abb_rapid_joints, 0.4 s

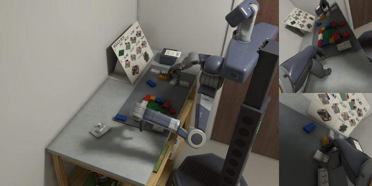R joints 58 34 -95 113 5 -84 53, 447 -136 47, 1 0 -100, 99 -11 1, 38, tips 14 20 124, 23 74 125, 6 74 125, -10 40 66, -21 40 59. L joints 96 46 -68 91 81 -98 -73, 352 403 80, 0 0 -100, -50 86 0, 40, tips 15 -20 124, 24 -74 126, 6 -74 125, -10 -41 66, -21 -39 59. Torso joints 603. Base. Camera -300 1441 1269, 43 -66 -62, -83 -56 3
T_ROB_R: MoveAbsJ [57.6,33.8,-95.0,112.7,4.9,-83.6,53.5], vmax, fine, tool0;
T_ROB_R: g_MoveTo 38.4;
T_ROB_R: Set_thumb [14.5,20.4,124.1];
T_ROB_R: Set_index [23.4,73.8,125.4];
T_ROB_R: Set_middle [6.5,73.7,125.2];
T_ROB_R: Set_ring [-9.7,40.1,66.0];
T_ROB_R: Set_little [-21.1,39.5,59.4];
T_ROB_L: MoveAbsJ [96.3,45.6,-67.6,90.9,80.5,-98.2,-73.4], vmax, fine, tool0;
T_ROB_L: g_MoveTo 39.6;
T_ROB_L: Set_thumb [15.3,-19.6,124.0];
T_ROB_L: Set_index [23.9,-74.2,125.6];
T_ROB_L: Set_middle [6.4,-74.0,125.3];
T_ROB_L: Set_ring [-10.1,-40.7,66.2];
T_ROB_L: Set_little [-21.1,-38.9,59.3];
Set_torso [603.5];
Set_base [0.0,0.0,0.0];

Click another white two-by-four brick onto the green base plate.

T_ROB_R: MoveAbsJ [59.9,32.5,-98.0,111.0,3.2,-80.6,54.0], vmax, fine, tool0;
T_ROB_R: g_MoveTo 28.8;
T_ROB_R: Set_thumb [15.5,25.4,124.1];
T_ROB_R: Set_index [23.4,68.8,125.4];
T_ROB_R: Set_middle [6.5,68.7,125.2];
T_ROB_R: Set_ring [-9.8,40.8,65.7];
T_ROB_R: Set_little [-20.9,39.6,59.5];
T_ROB_L: g_MoveTo 40.1;
T_ROB_L: Set_thumb [15.4,-19.0,124.6];
T_ROB_L: Set_index [23.5,-73.3,125.1];
T_ROB_L: Set_middle [6.4,-73.6,124.9];
T_ROB_L: Set_ring [-10.3,-40.2,65.6];
T_ROB_L: Set_little [-21.5,-38.8,59.3];
Set_base [-0.1,0.0,0.0];
